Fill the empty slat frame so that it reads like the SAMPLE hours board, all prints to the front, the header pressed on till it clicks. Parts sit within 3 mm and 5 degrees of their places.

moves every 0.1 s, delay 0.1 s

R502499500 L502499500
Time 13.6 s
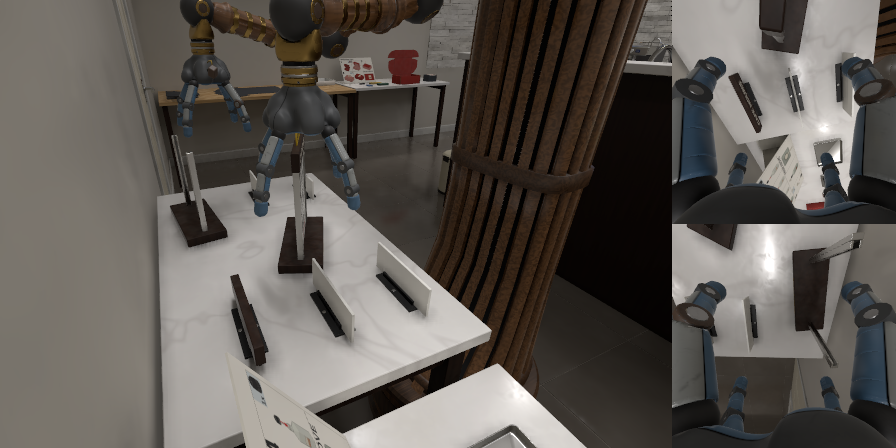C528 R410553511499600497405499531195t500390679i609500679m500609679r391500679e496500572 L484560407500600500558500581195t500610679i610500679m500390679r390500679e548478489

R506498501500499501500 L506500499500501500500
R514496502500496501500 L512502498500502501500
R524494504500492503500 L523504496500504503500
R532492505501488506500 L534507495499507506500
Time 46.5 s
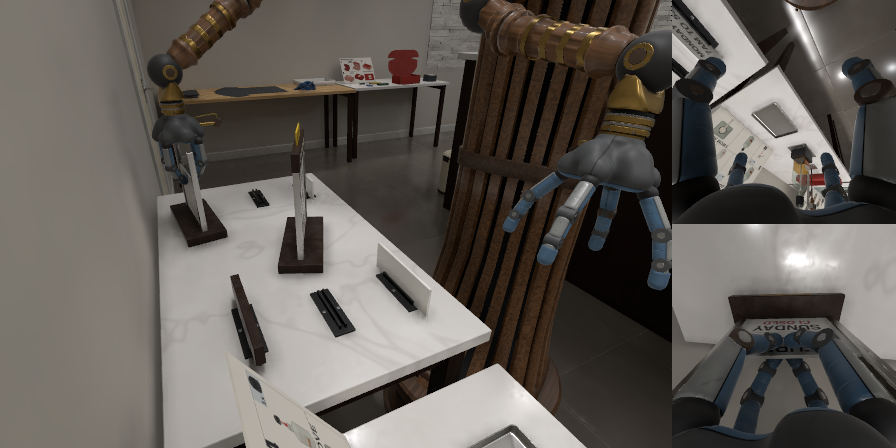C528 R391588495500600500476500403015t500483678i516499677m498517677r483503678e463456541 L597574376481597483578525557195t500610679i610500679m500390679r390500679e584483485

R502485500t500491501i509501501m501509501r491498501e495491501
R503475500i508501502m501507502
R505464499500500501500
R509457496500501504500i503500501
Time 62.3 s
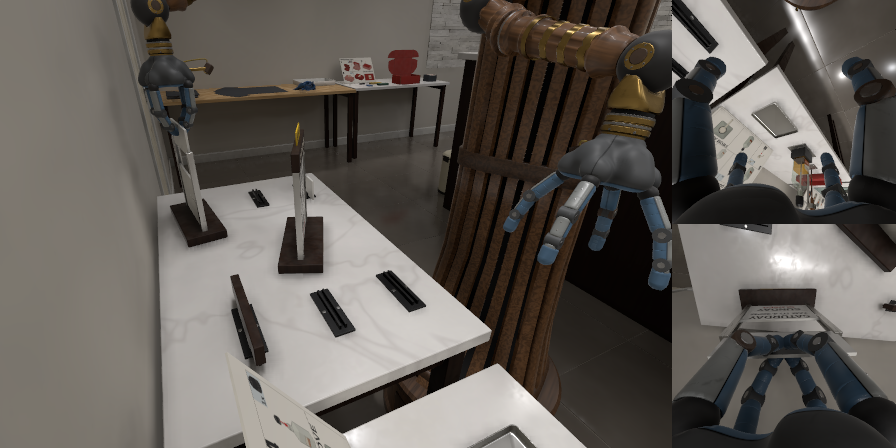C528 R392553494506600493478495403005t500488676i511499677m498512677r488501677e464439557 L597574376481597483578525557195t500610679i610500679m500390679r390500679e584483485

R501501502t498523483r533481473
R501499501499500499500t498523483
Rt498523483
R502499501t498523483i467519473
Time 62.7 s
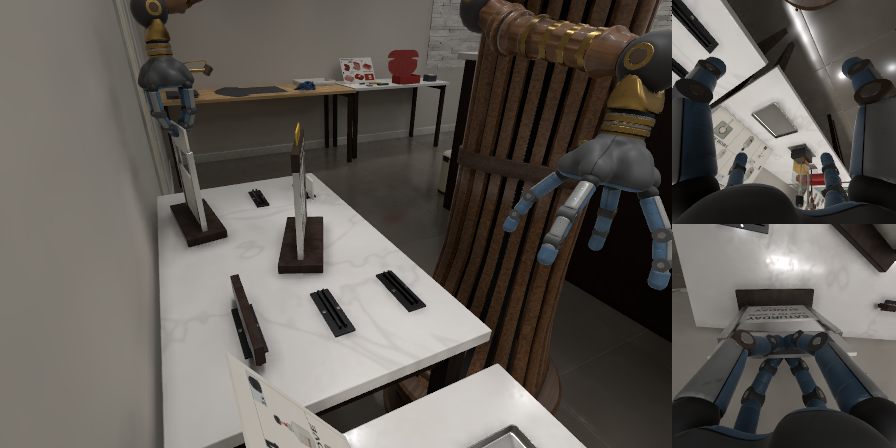C528 R392554494507599491477493403005t500488676i511499677m498512677r488501677e464441556 L597574376481597483578525557195t500610679i610500679m500390679r390500679e584483485

Rt498523483
Rt498523483
R502504500502500502500t498523484m514466473
R503511499504500503500t498523484
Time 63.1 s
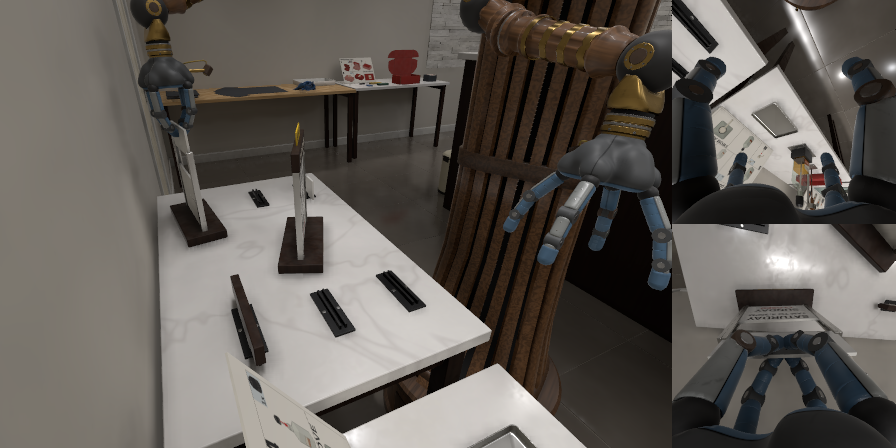C528 R392555494506600493478494403005t500488676i511499677m499513677r488501677e464441556 L597574376481597483578525557195t500610679i610500679m500390679r390500679e584483485

R503517499504500502500t498523484e497508489
R502520500t498523484e497511488
R502521500t498523483e499514489
R502520501t498523483e500515490
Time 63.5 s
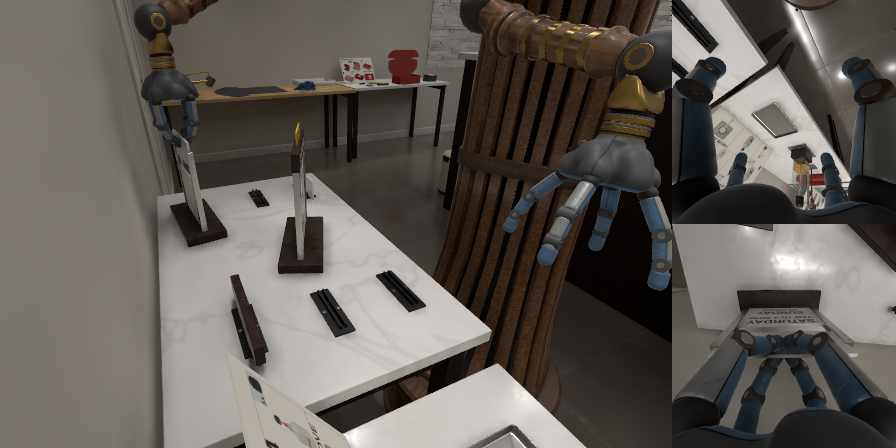C528 R392563493505600496478497403005t500488676i511499677m499512677r488501677e463444553 L597574376481597483578525557195t500610679i610500679m500390679r390500679e584483486

R502517501t498523483e501514491
R502512501t497523484e500510492
R502505501t497523484
R502501501t497523484
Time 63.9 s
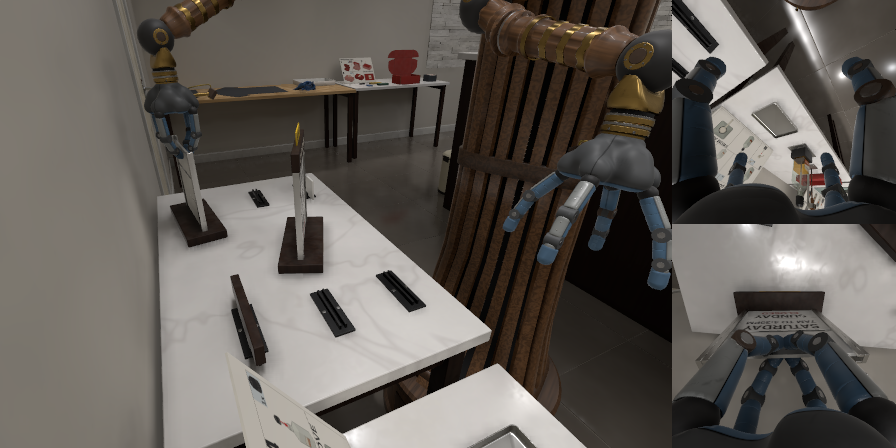C528 R392569494505600496478497403005t500488676i511499677m499513677r488501677e463448550 L597574376481597483578525557195t500610679i610500679m500390679r390500679e584483486

Rt497523484
Rt497523484m515466473
Rt498519487i471514478m510470478r528485479
R502500501t499507496i488505494m504488494r511496494
R502501501t500499500i501500500m500501500r499500500
R502501501t500499500
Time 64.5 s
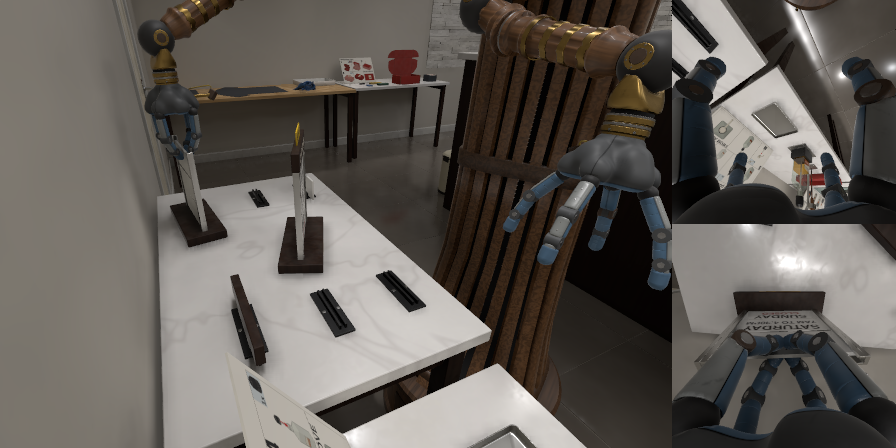C528 R392570494504600496478497403007t500487677i512498678m498514678r486502677e464448550 L597574376481597483578525557195t500610679i610500679m500390679r390500679e584483486

Rt500498499i502501499m501501499r499499499
Rt500498499i502501499m501501499r499499499
Rm501501499
R502498500t500498500i502501500m501501499r499498499
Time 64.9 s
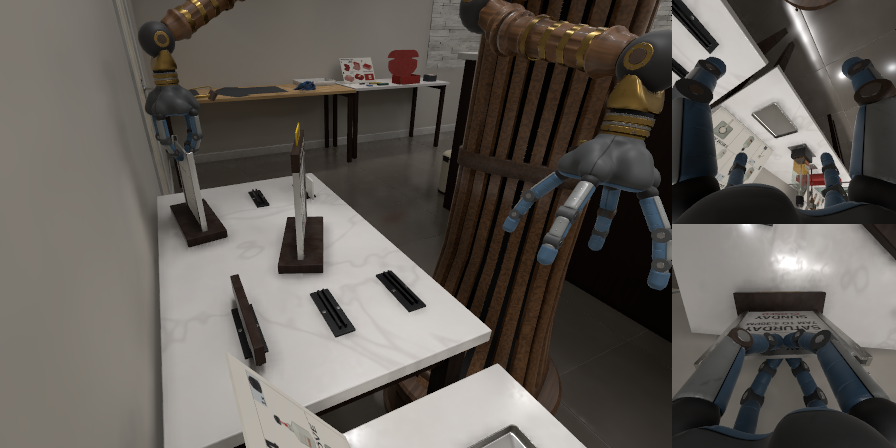C528 R392570494505600496478497403013t500484676i514499677m498516677r484503677e464449550 L597574376481597483578525557195t500610679i610500679m500390679r390500679e584483486

R502491500t500491501i511501501m502509500r491497500
R502483499t500485502i517501501m503518500r482497501
R503477498t500484502i518500501m502520501r479498501
R505474495i512500501m501512501r487500502
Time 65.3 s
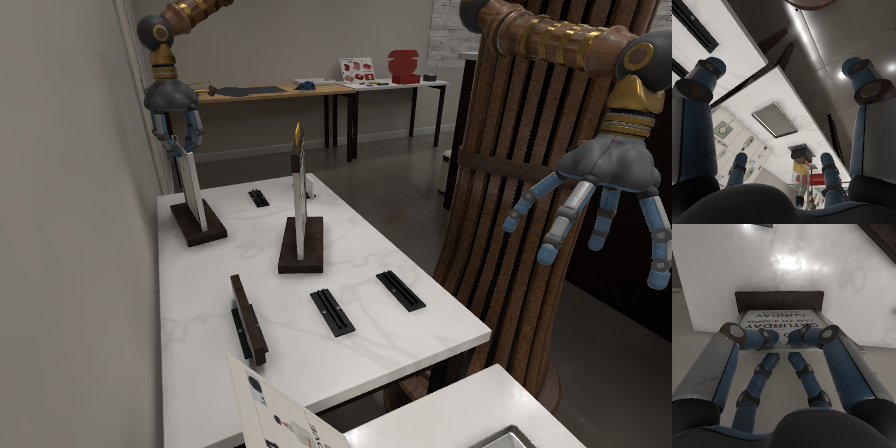C528 R393564493504600496478497403041t500470678i528500678m500530677r470500677e464445553 L597574376481597483578525557195t500610679i610500679m500390679r390500679e584483486

R511475485500501503500m500504502r496500502e498483506
R520479472500501506500m500500501e498481506
R526482463499501510500e499484506
R529484459498501514500e500487506
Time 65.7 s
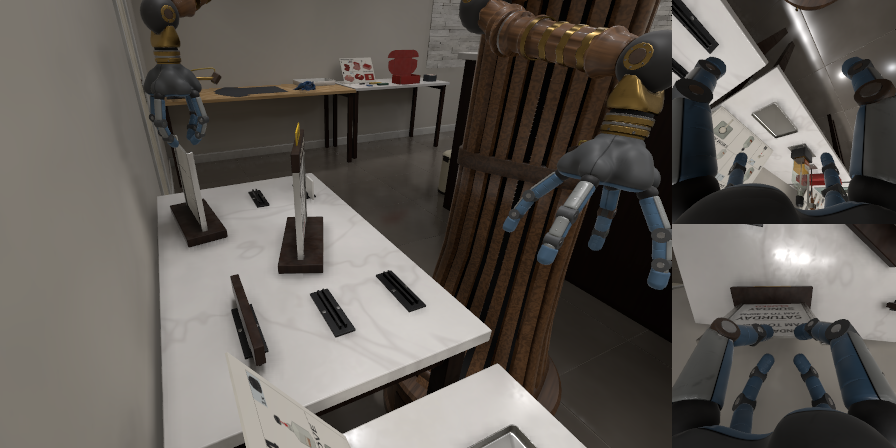C528 R398556485497600496477496403050t500466678i534500678m500535679r465500679e463439555 L597574376481597483578525557195t500610679i610500679m500390679r390500679e584483485

R531487458497502515500
R531490457496502515500
R531494456495501513500
R531497455495501510500e498517488
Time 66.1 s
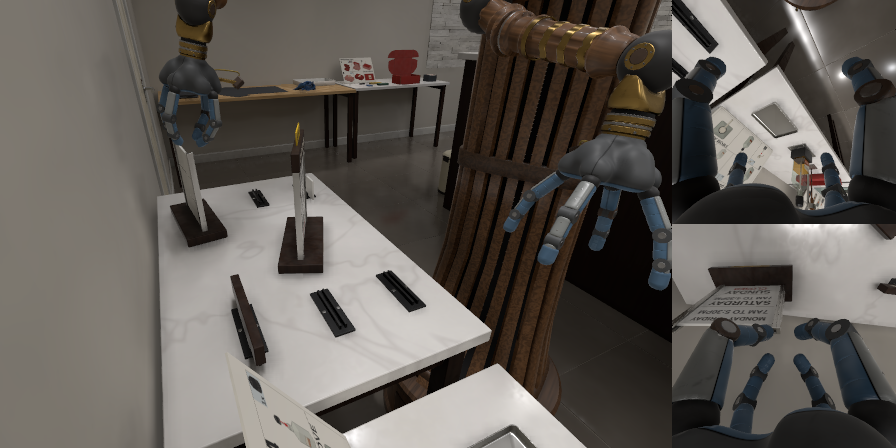C528 R411551464473596491477485404050t500466678i534500678m500535679r465500679e464437557 L597574376481597483578525557195t500610679i610500679m500390679r390500679e584483486

R530500455495501506500e496518483
R530502455496501502500e495519479
R529504456496501499500e495520476
R530506456496501498500e495520473
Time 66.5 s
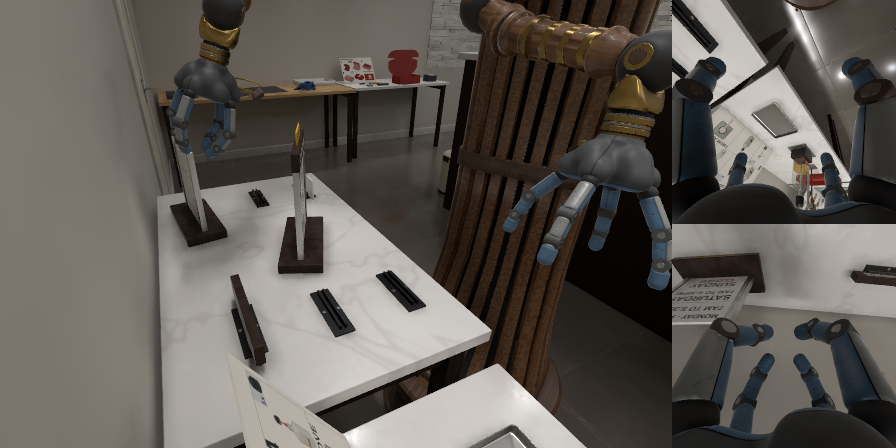C528 R424552444469594486476477406050t500466678i534500678m500535679r466500679e462445548 L597574376481597483578525557195t500610679i610500679m500390679r390500679e584483486

R529509458496501498500e496521472
R529510457496501498500e497522470
R528513458496501498500e499524469
R528515458497501498500e501525468
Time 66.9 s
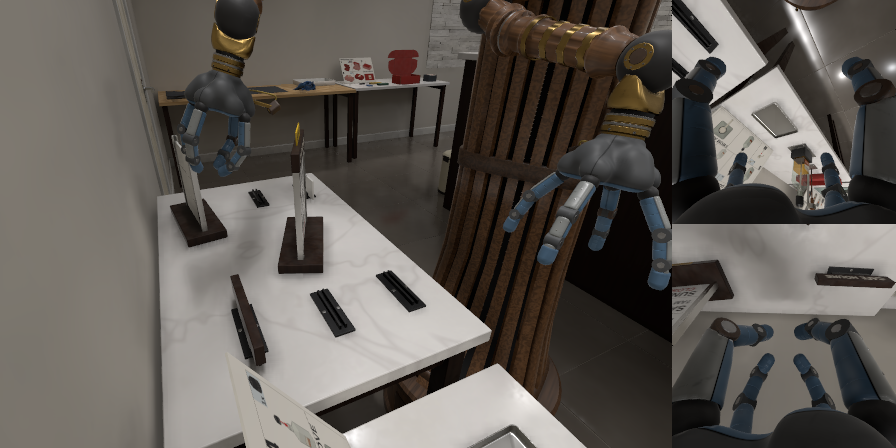C528 R436557425471594481473473408050t500466678i534500678m500535679r466500679e460454535 L597574376481597483578525557195t500610679i610500679m500390679r390500679e584483486

R528517459497501498500e503525467
R527519459496501498500e504525467
R526521460496501498500e506525467
R527522461497500498500e508525467
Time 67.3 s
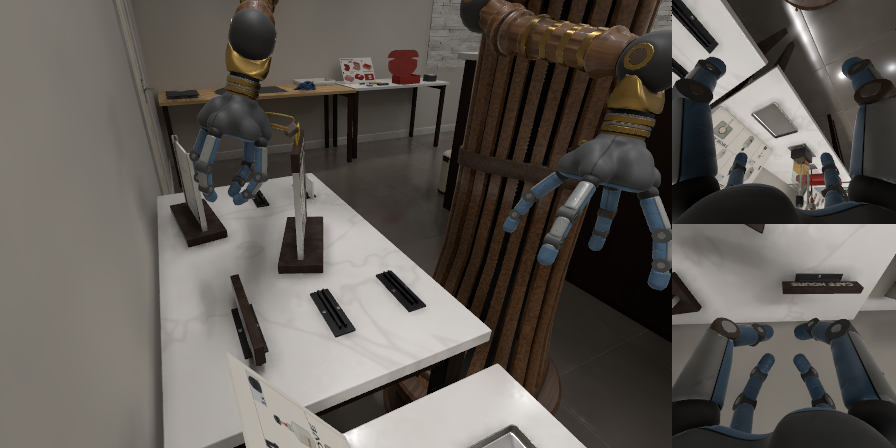C528 R447566407475594478470470409050t500466678i534500678m500535679r466500679e462465520 L597574376481597483578525557195t500610679i610500679m500390679r390500679e584483486

R525523464497500499500e509523467
R522524468498501498500
R517521475500501497500
R514517481501500496500
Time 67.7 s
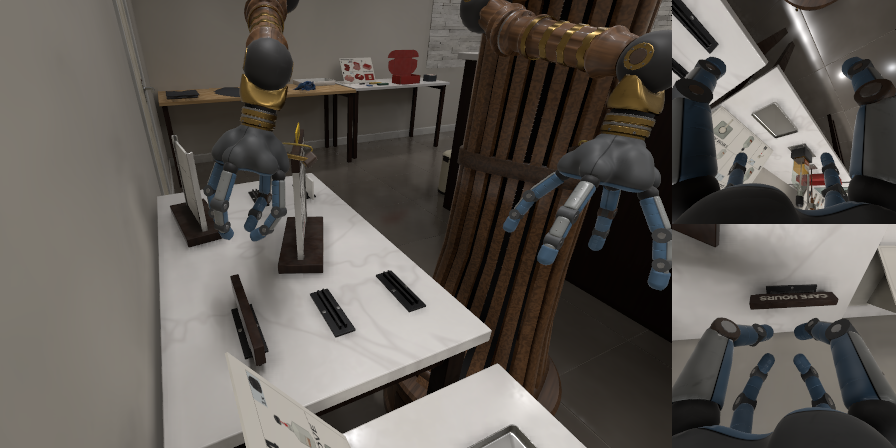C528 R456577392478595476468470410050t500466678i534500678m500535679r466500679e466474506 L597574376481597483578525557195t500610679i610500679m500390679r390500679e584483486

R510513487501499497500
R506509492501500499500
R504504496
hold
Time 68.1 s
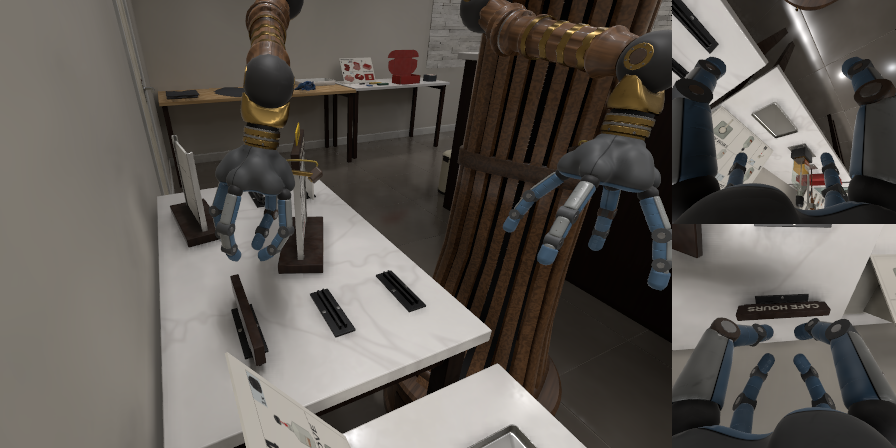C528 R459581388481596478467473409050t500466678i534500678m500535679r466500679e468476501 L597574376481597483578525557195t500610679i610500679m500390679r390500679e584483486

R501499501
hold
hold
hold
R500507497501500499500
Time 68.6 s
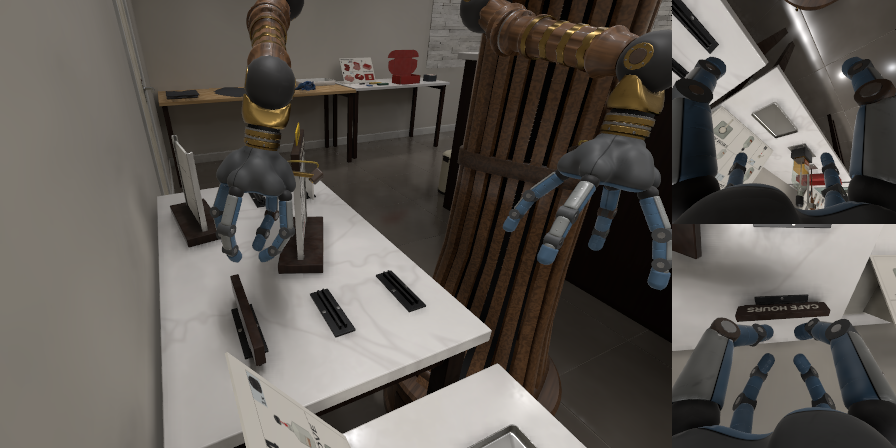C528 R459581388481596478467473410050t500466678i534500678m500535679r466500679e468476501 L597574376481597483578525557195t500610679i610500679m500390679r390500679e584483486

R498516494503500497500e503501481
R496525491507500494500e505501466
R493531488510500492500e510503453
R494533488510500492500e515506450
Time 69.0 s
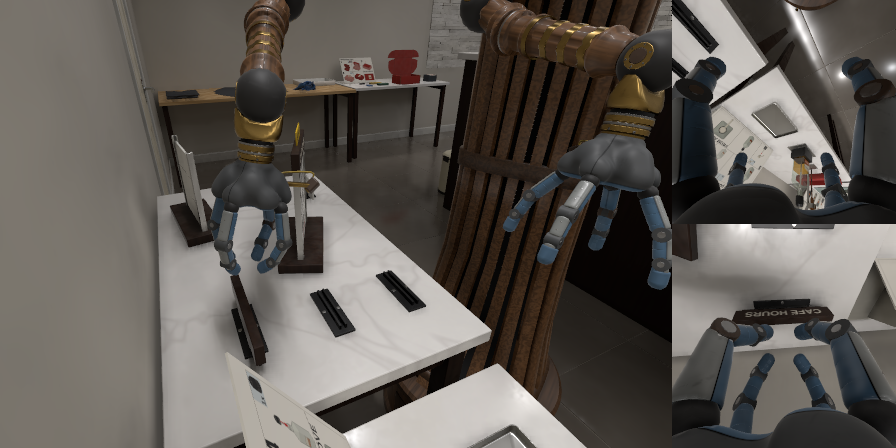C528 R457590386487598485466482408050t500466678i534500678m500535679r466500679e470477487 L597574376481597483578525557195t500610679i610500679m500390679r390500679e584483486

R496531492509500492500
R498530495508500493500
R500530498505500496500
R501529500502500499500
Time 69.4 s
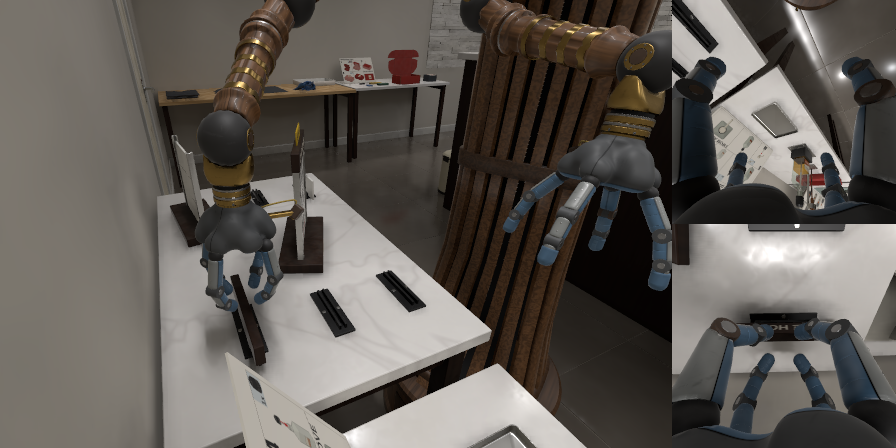C528 R455605382500600499465499407050t500466678i534500678m500535679r466500679e480482469 L597574376481597483578525557195t500610679i610500679m500390679r390500679e584482486

R501523501501500500500
R501514501
R501506500
hold
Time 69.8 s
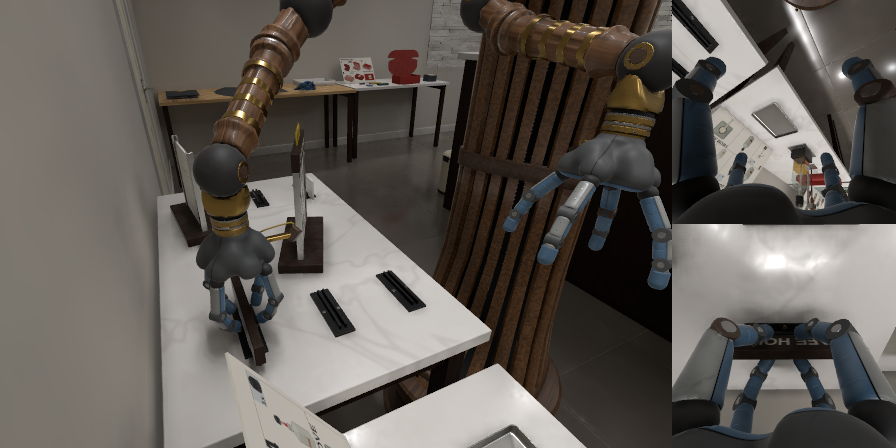C528 R455614383501600500465501406050t500466678i534500678m500535679r466500679e486485463 L597574376481597483578525557195t500610679i610500679m500390679r390500679e584482486

hold
hold
hold
hold
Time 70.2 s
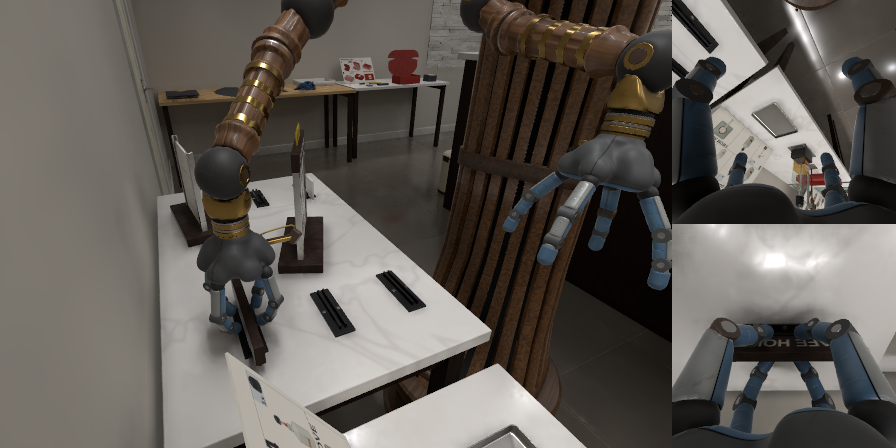C528 R455615382500600500465500406050t500466678i534500678m500535679r466500679e486485463 L597574376481597483578525557195t500610679i610500679m500390679r390500679e584483486

R502498501
hold
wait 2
Rt500504501i496500501m500495500r506500500
hold
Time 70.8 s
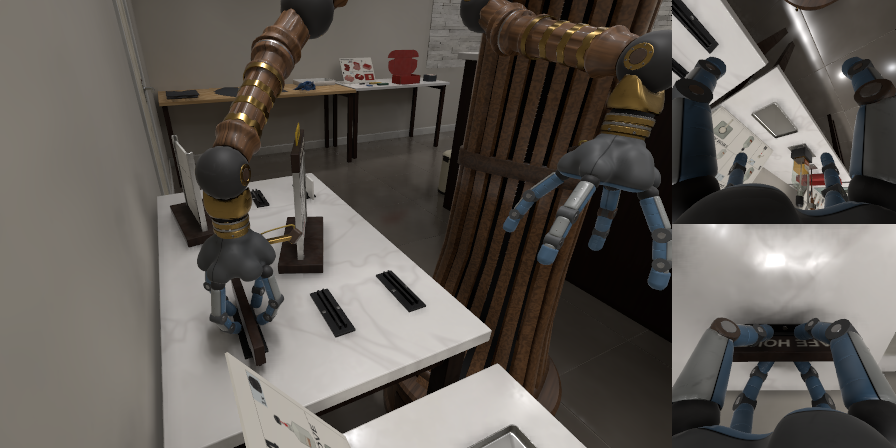C528 R455615383500600500465500406050t500466678i534500678m500535679r466500679e485485463 L597574376481597483578525557195t500610679i610500679m500390679r390500679e584483486

Rt500505500i495500500m500495500r506500500
Rt500506500i494500500m500495500r506500500
Rt500506500i494500500m500495500r506500500
Rt500505500i494500500m500495500r506500500
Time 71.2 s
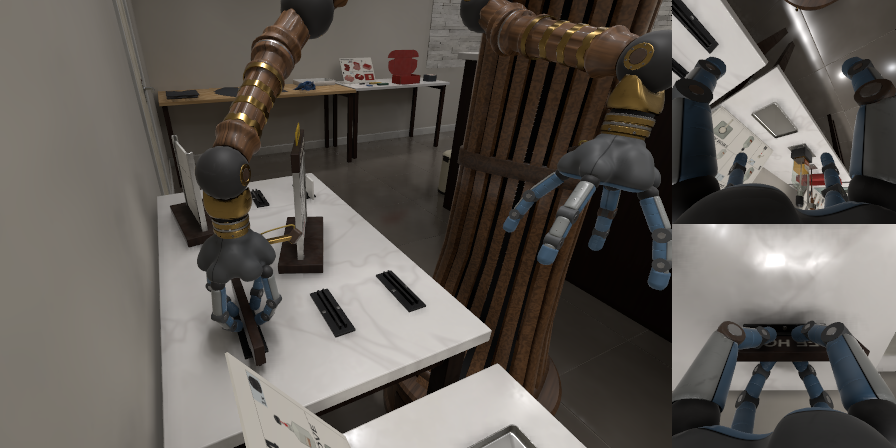C528 R455615383500600500465500406035t500474679i527500679m500528679r474500679e485485463 L597574376481597483578525557195t500610679i610500679m500390679r390500679e584483486

Rt500506500i494500500m500495500r506500500
Rt500501499i494500499m500495500r501500499
Rt500502499i497501499m500498499r504500498
Rt500507496i491501495m500491495r512499494
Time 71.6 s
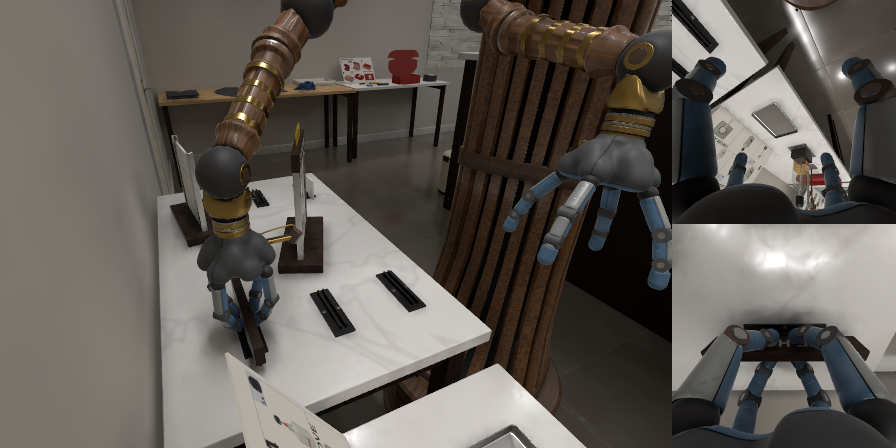C528 R455614383500600500465500406029t500476679i523499680m500525680r475501680e485485464 L597574376481597483578525557195t500610679i610500679m500390679r390500679e584483486

Rt500512494i484501491m501485491r519499490
Rt500515492i479501488m501480489r523498488
R502493500i481503489m503482490
R501485501i485505491m504484491r519494489e491492505
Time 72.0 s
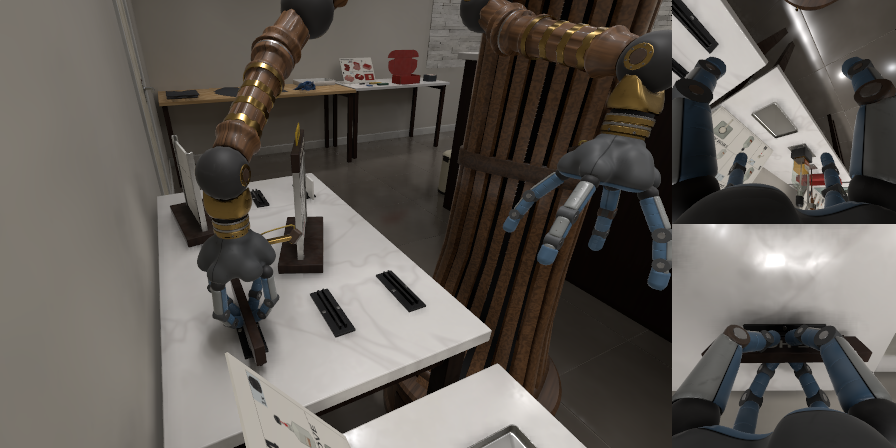C528 R455614382500600500464500407022t500479678i518496677m497520677r480504678e485485464 L597574376481597483578525557195t500610679i610500679m500390679r390500679e584483486

R500473502499499501500i486506492m506485492r518492490e482487515
R500460503498499502500i486507492r518491490e475484527
R499454507495500504500e472483538
R496455512493500507500i486508492m506485492r518489490e474484546
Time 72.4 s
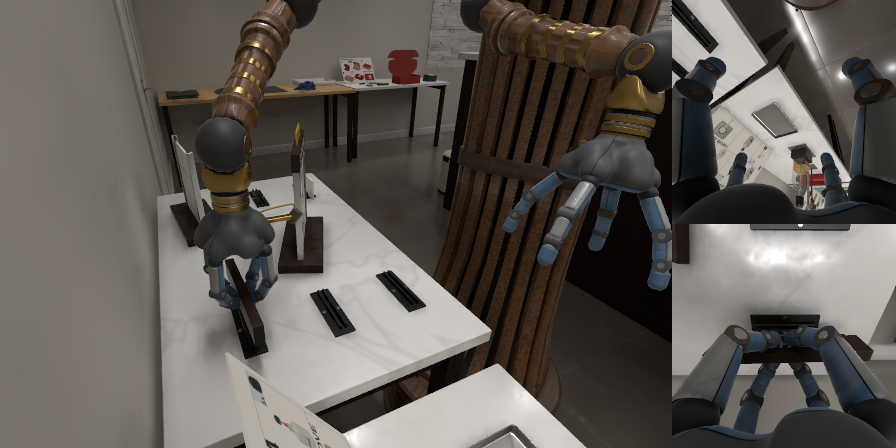C528 R455599384496600496465495406021t500479678i518496677m497520676r481505678e474478477 L597574376481597483578525557195t500610679i610500679m500390679r390500679e584482486

R494457517491499508500e478486550
R492458522490499510500i486509492m507485492r518488489e481487555
R489457527489499512500e485487559
R486459531492499510500i486511492m508485492r518486489e488484555
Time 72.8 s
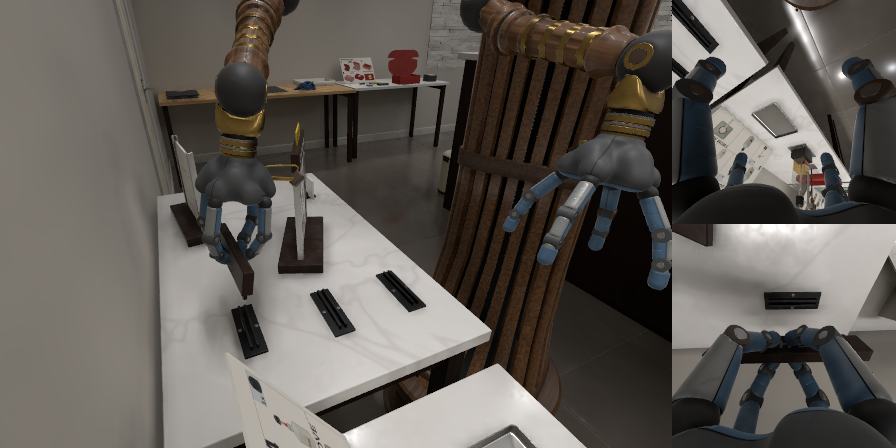C528 R450580393480596481469475408021t500479678i518496677m497520676r481504678e465472502 L597574376481597483578525557195t500610679i610500679m500390679r390500679e584483486

R483461534496499508500e490481547
R481464536500499505500e491478540
R479466538502499503500e491474535
R478469540503499502500t499512493i486512492m509485492r518485489e492472533
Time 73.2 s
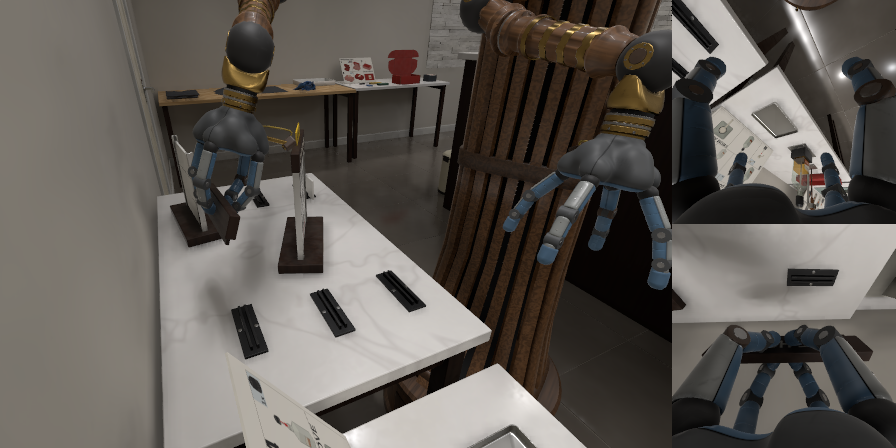C528 R441564408472593477473470409021t500479678i518496677m497520677r481504678e461462522 L597574376481597483578525557195t500610679i610500679m500390679r390500679e584483486

R478471541504499501500e494471533
R478473543504499501500t499512493i486513492e497473532
R476475544504499502500e499474532
R476477544504500502500e500474531
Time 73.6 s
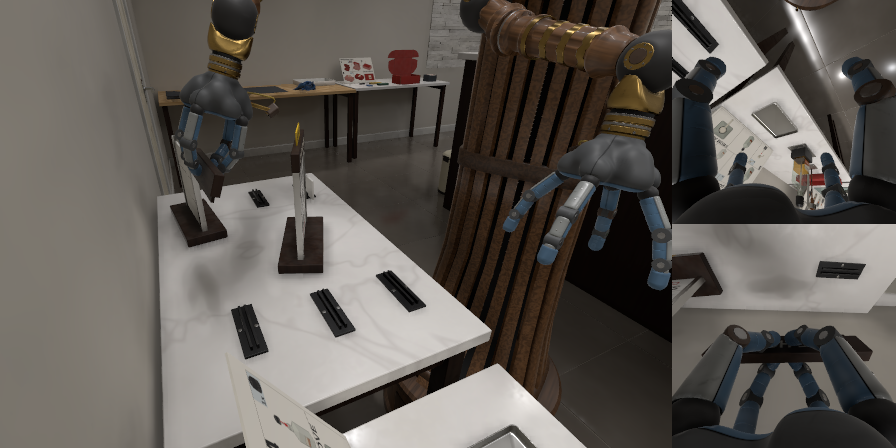C528 R432554425471594481475473407021t500479678i518497677m497520677r481504678e460453533 L597574376481597483578525557195t500610679i610500679m500390679r390500679e584483486

R476479544504500502500t499512494i486514492m511485492e501473529
R476481545504499502500e503474528
R475483546504499501500t499512493e505475528
R475485546504499501500t499513493e507479527
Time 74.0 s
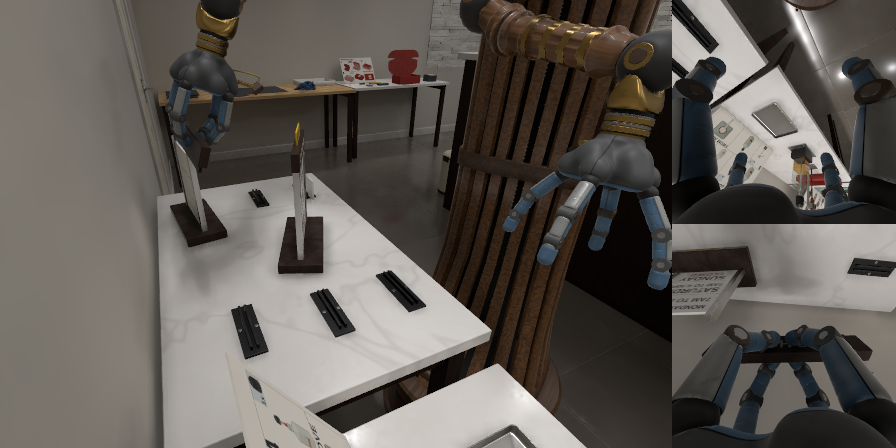C528 R419545447468594486477478405021t500479678i519497677m497520677r481504678e461439551 L597574376481597483578525557195t500610679i610500679m500390679r390500679e584483486

R475486547504500501500e507479524
R475489547505500497500t499512493m512485491e505477519
R474490547506499492500t499512493e502477511
R473493547506499488500t499513493e500481505
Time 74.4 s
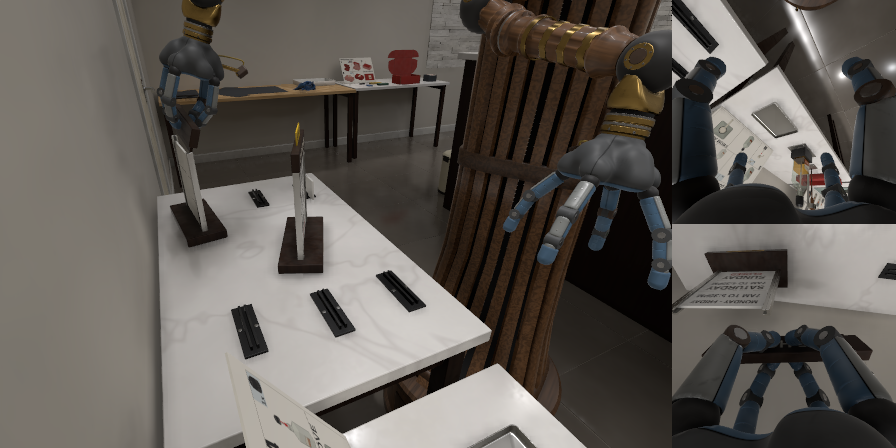C528 R407541468473596493477486404021t500479678i519497677m498520677r481504678e464429560 L597574376481597483578525557195t500610679i610500679m500390679r390500679e584483486

R472495547506499485500t499513493i485514491e498489499
R474499544505499484500t499513493m512485491e498499496
R477503540503500486500t499513493m513485491e496508491
R482508533502500490500t499513493e497512491
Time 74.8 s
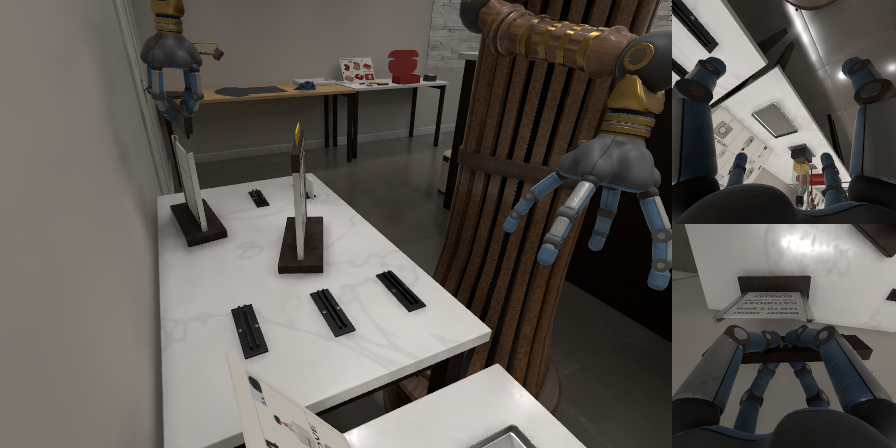C528 R396541487495600499477498403021t500479678i519497677m498520677r481504678e463427559 L597574376481597483578525557195t500610679i610500679m500390679r390500679e584483485

R488512525501499495500t498513493e497513492
R494512514501500498500t498513493
R499510505t498513493
R501505501t498513493
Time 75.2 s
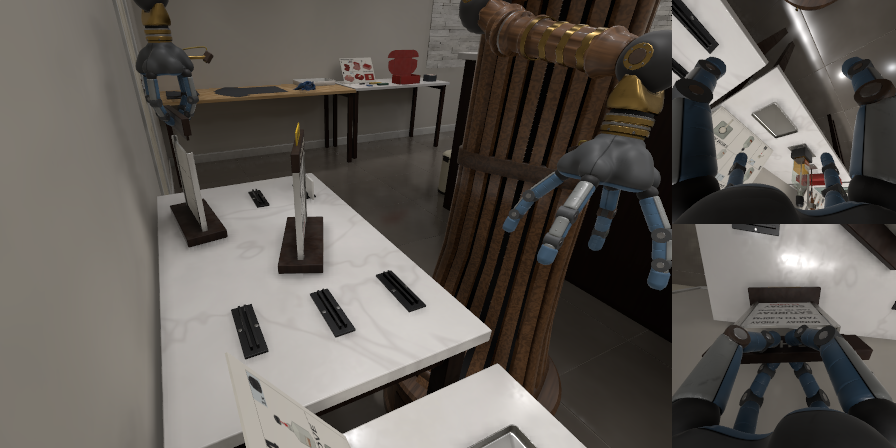C528 R392547494501600500477500403021t500479678i519497677m498520677r481504678e463432557 L597574376481597483578525557195t500610679i610500679m500390679r390500679e584483485

Rt498513493
Rt498513493
R502498500t498513493
Rt498513493
Rt498513493
R502499500t498513493
R502503499497501499500t498513493
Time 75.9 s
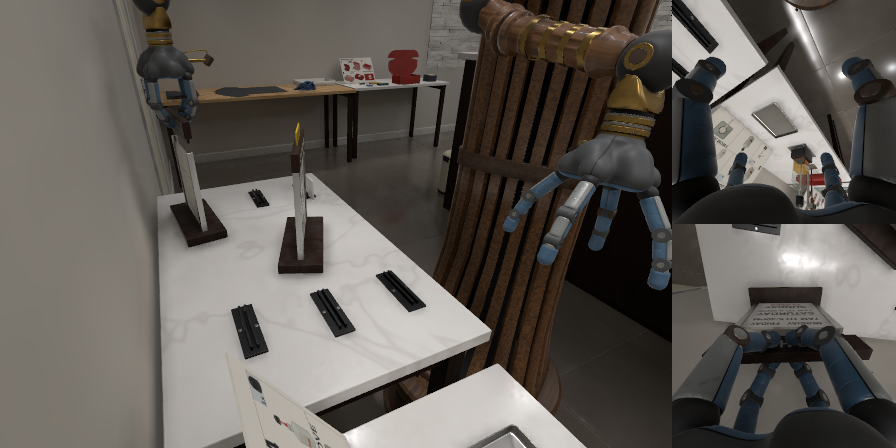C528 R392548495500600500477500403021t500479678i519497677m498520677r481504678e463432557 L597574376481597483578525557195t500610679i610500679m500390679r390500679e584483485

R501506499495502498500t498513493
R501507500496501498500t498513493
R502507500t498513493
R502505500t498513493
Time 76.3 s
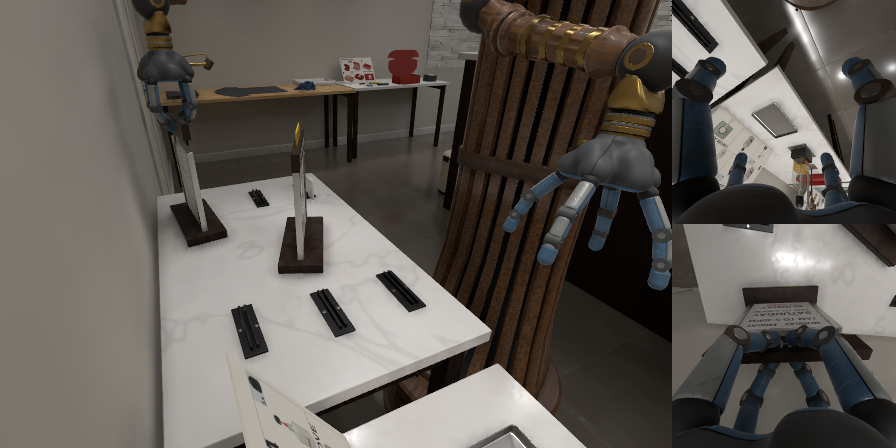C528 R392551494503600495475496403021t500479678i519497677m498520677r481504678e464437557 L597574376481597483578525557195t500610679i610500679m500390679r390500679e584483485

R502503500t498513493
R501501501t498513493
R500500502t498513493
R501501502501500501500t498513493
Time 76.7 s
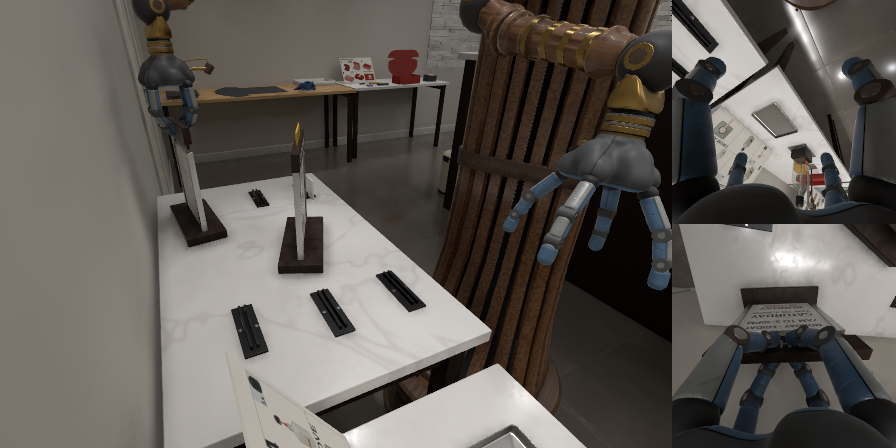C528 R391553494503600495475496403021t500479678i519497677m498520677r481504678e464438557 L597574376481597483578525557195t500610679i610500679m500390679r390500679e584483485

R502502500502500502500t498513493
R502502499503500502500t498513493r518485490
R502502499503500502500t498513493
R503502499t498513493
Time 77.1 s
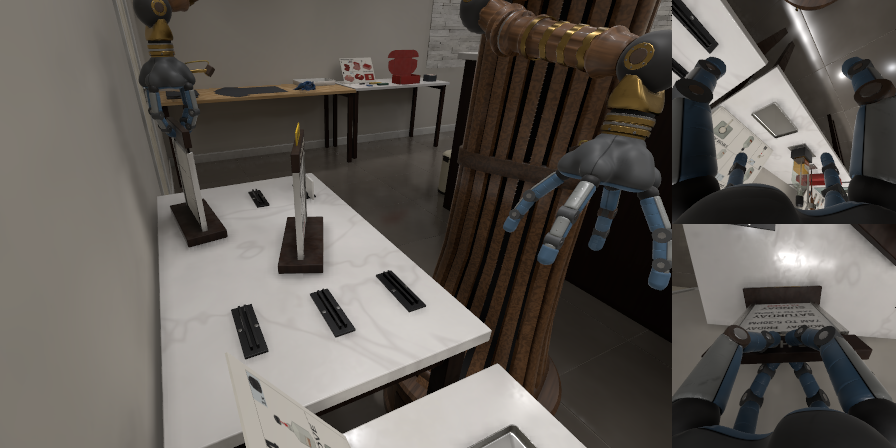C528 R391554494501600498475498403021t500479678i519497677m498521677r481504678e463438556 L597574376481597483578525557195t500610679i610500679m500390679r390500679e584483485

Rt498513493
Rt498513493
Rt498513492
Rt498513492
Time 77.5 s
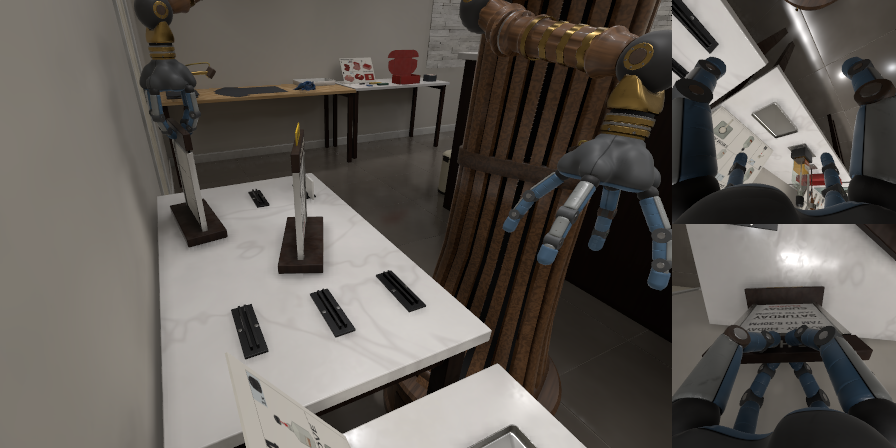C528 R392555494500600499475499403021t500479678i519497677m498520677r481504678e463438556 L597574376481597483578525557195t500610679i610500679m500390679r390500679e584483486

Rt498513492r518485489
Rt498513493
Rt498513493
R502499500t498516490i481515488m513481488r522484486
R502501500t497524484i470514479m513469479r533484476
R501503500t497526483i468514477m513468477r535484474e497501494
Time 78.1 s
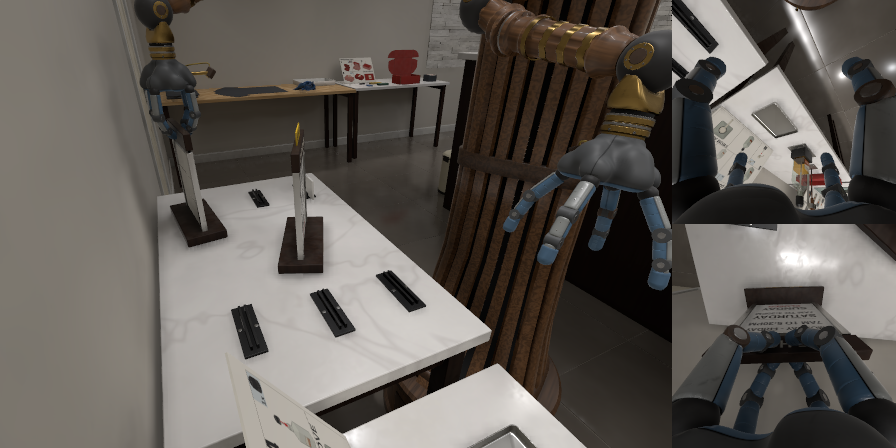C528 R392555494500600499475499403021t500480677i518497677m498520677r481504678e463438556 L597574376481597483578525557195t500610679i610500679m500390679r390500679e584483485

R501503500t497526483i468515477m513467477r535483474e497502494
R501503500t497525483m513468477
R502504500t497525483r534482474
R502506500t497525483i469516477m514468477
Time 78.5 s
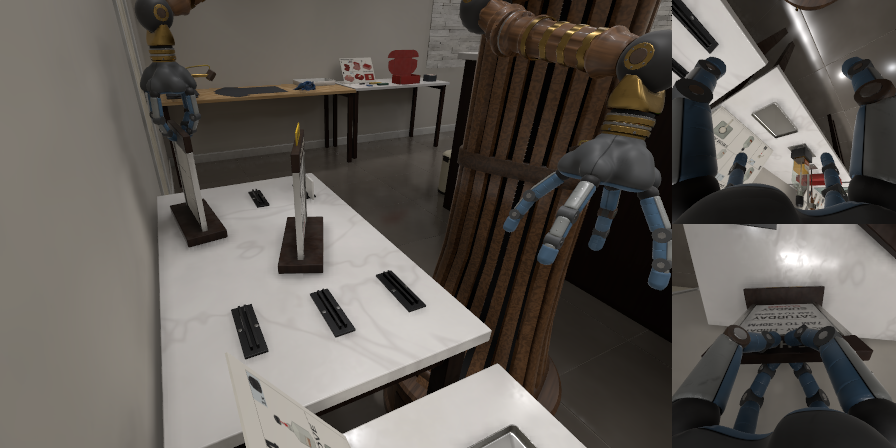C528 R392556494500600499475499403020t500480677i518497677m498520676r481504677e463438555 L597574376481597483578525557195t500610679i610500679m500390679r390500679e584483486

R502508500t497525484r534481474
R502510500t497525483i469517477r534480474
R502512500t500524485i467503476m502467477r535496475
R501513500
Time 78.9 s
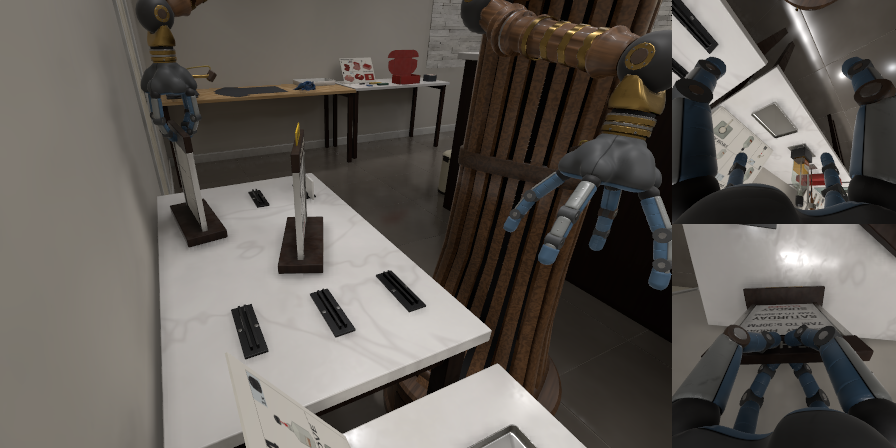C528 R392557494500600499475499403019t500480677i517496676m497519676r482505677e463439554 L597574376481597483578526557195t500610679i610500679m500390679r390500679e584483486

R500500500500500500500
R500496499t500522486i473507481m506470479
R500497499500499500500
hold
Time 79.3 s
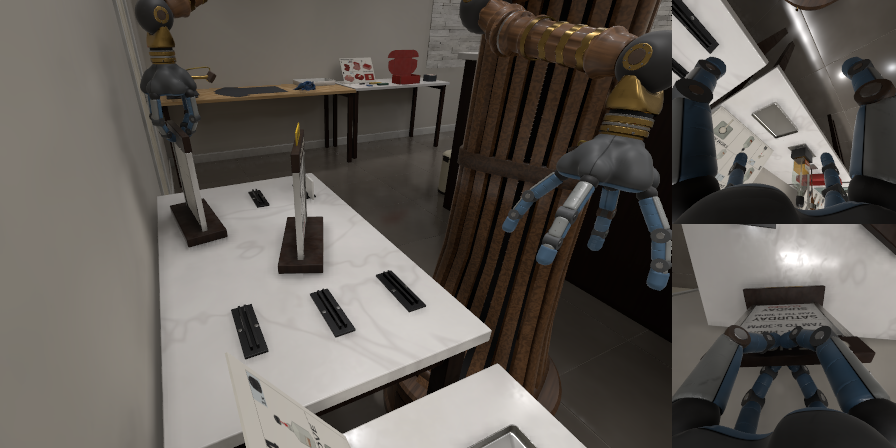C528 R391557494500600499474499403017t500482676i512492673m494518675r483508676e463439555 L596574376481597483578525557195t500610679i610500679m500390679r390500679e584483486

hold
hold
hold
R501497500
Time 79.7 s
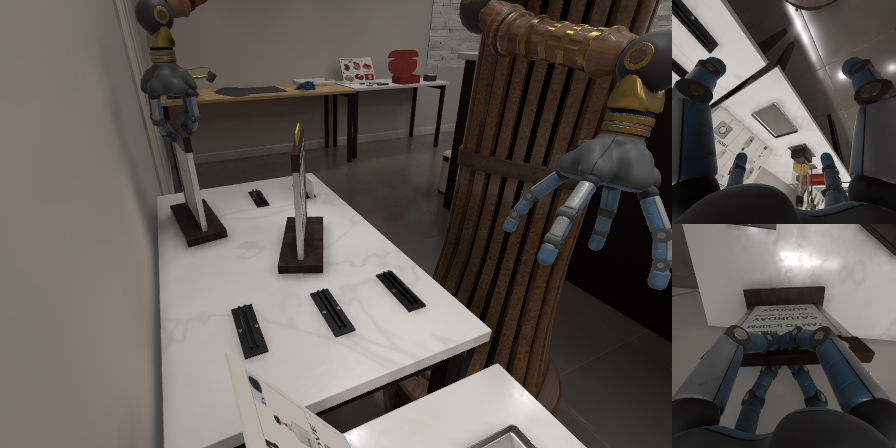C528 R392557494500600499474499403017t500482676i512492673m494518675r483508676e463439555 L597574376481597483578525557195t500610679i610500679m500390679r390500679e584483485

hold
R501496499
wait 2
R501497500t500512494i486504492m503483491r518496490
R501498500t500499500i499500500m500499500r501500500
R501499500500499500500i501500500m500501500r499500500
Rt500499499i501501499m500501499r499500499
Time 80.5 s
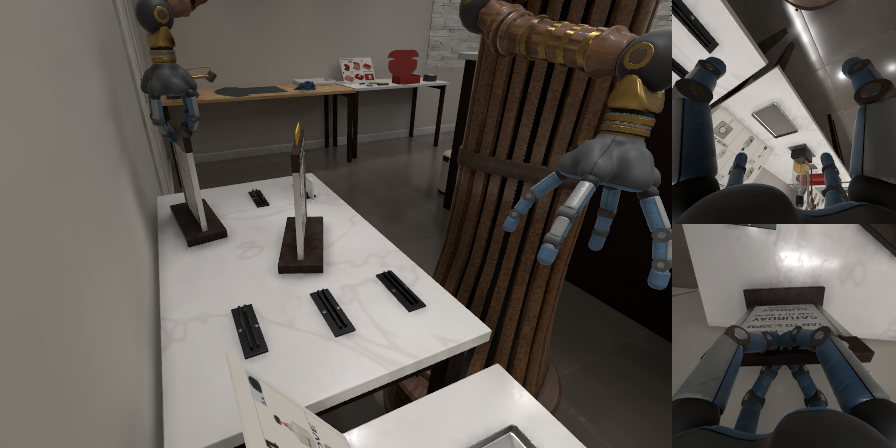C528 R392557494500600499474499403020t500480677i513491674m493519676r482508677e463439555 L597574376481597483578525557195t500610679i610500679m500390679r390500679e584483485

Rt500499499i502501499m500502499r499500499
Rt500498499i502501499m500502499r498500499
Rt500490501i515504503m503510502r489497501
Rt500481502i526505504m504517503r483495502
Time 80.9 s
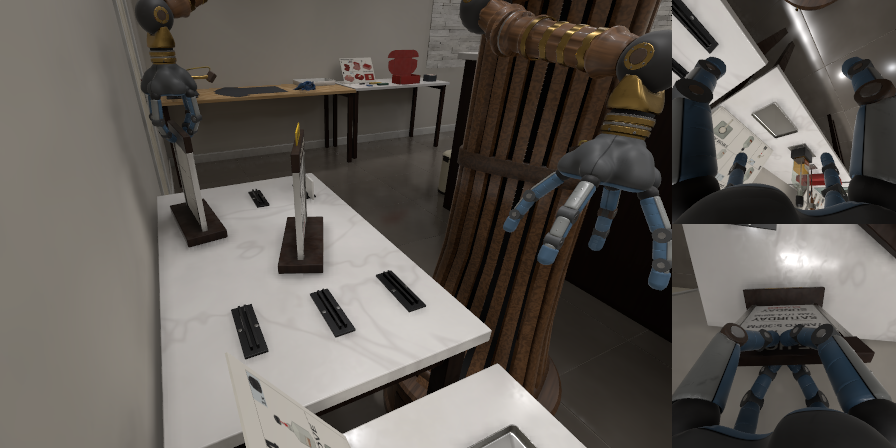C528 R392558494500600499475499403025t500477676i516491673m493521675r479508676e463439555 L597574376481597483578525557195t500610679i610500679m500390679r390500679e584483485

Rt500480502i528509504m505516503r483494502
R502496500t500496501i509506503m504505502r495495502
R502489500t500499501i504503502m502505501r495497501
R502481500t500496501i504500501m501508501r491498501
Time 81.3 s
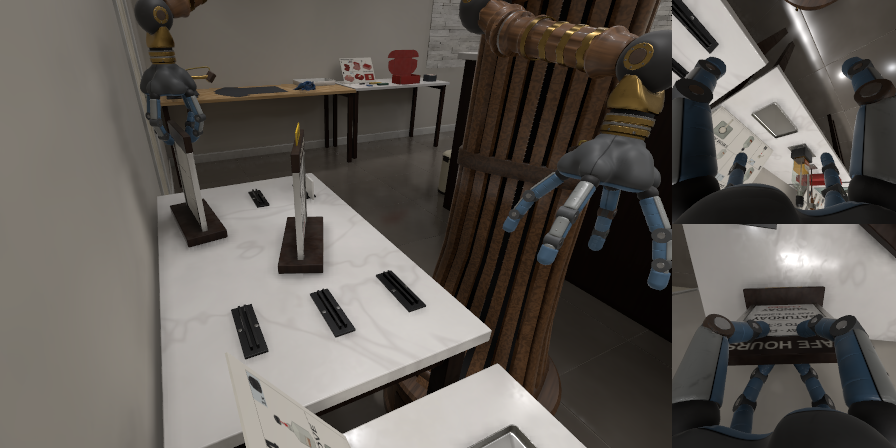C528 R392557494500600499475499403056t500460679i540500678m499536679r464501679e463438555 L597574376481597483578525557195t500610679i610500679m500390679r390500679e584483485

R503472501t500488500i512500500m501515500r485499500e500484506
R506467503500500501500t500484500i516500500m501518500r482500500e501479510
R514471508500499504500t500485500i516500500m500517500r483500500e508479521
R525480514500499507500m500511500r489500500e517481533
